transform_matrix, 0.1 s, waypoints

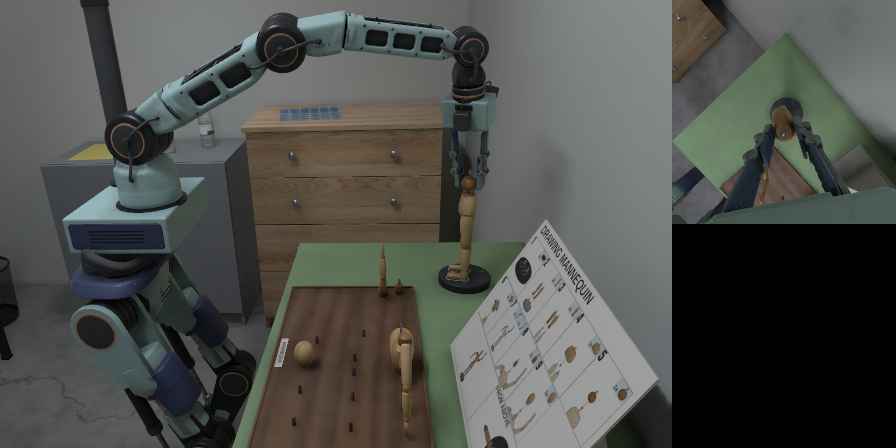R 720 61 256, 9 15 -98, 89 -45 1, 34. Base. Camera 531 -1087 630, -8 92 -38, 100 7 -4
matrix: 0.439 0.894 0.086 0.720 0.881 -0.448 0.153 0.061 0.176 0.008 -0.984 0.256; gripper: 0.034
base: 0.000 0.000 0.000

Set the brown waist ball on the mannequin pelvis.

matrix: 0.441 0.894 0.075 0.720 0.882 -0.448 0.148 0.061 0.166 0.001 -0.986 0.253; gripper: 0.000
